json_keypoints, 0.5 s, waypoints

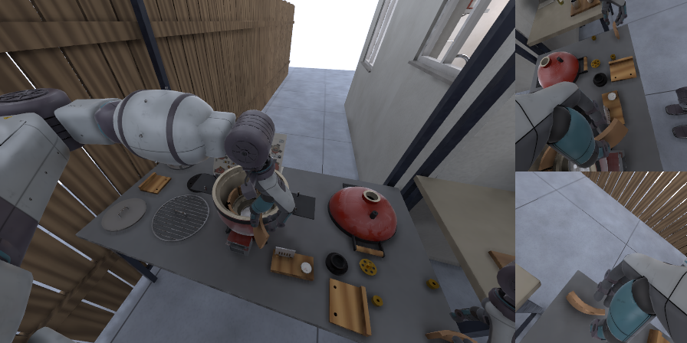R 400 -482 113, 33 2 -94, -94 -7 -33, 31, tips 21 32 153, 34 84 155, 9 84 154. L 437 89 318, -16 36 -92, -36 84 40, 9, tips 21 -44 153, 34 -74 154, 9 -73 154. Base. Head 16 41. Camera 185 24 733, 72 21 -66, 28 -96 0
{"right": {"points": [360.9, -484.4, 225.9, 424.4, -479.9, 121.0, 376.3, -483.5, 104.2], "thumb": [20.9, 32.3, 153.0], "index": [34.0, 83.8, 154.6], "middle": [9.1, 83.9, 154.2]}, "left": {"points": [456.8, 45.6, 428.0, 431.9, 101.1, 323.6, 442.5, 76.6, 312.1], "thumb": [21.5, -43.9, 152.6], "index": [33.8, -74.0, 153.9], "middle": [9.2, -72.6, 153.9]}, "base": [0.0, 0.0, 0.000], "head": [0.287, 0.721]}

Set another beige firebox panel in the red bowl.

{"right": {"points": [360.6, -484.3, 225.8, 424.0, -479.7, 120.8, 376.1, -483.4, 104.1], "thumb": [21.1, 32.4, 153.0], "index": [33.9, 83.3, 154.8], "middle": [9.1, 83.7, 154.2]}, "left": {"points": [522.4, 80.7, 444.7, 473.7, 113.7, 339.6, 488.7, 103.4, 331.3], "thumb": [22.5, -56.2, 149.1], "index": [32.7, -66.8, 151.4], "middle": [8.4, -63.9, 150.0]}, "base": [0.0, 0.1, 0.000], "head": [0.286, 0.721]}
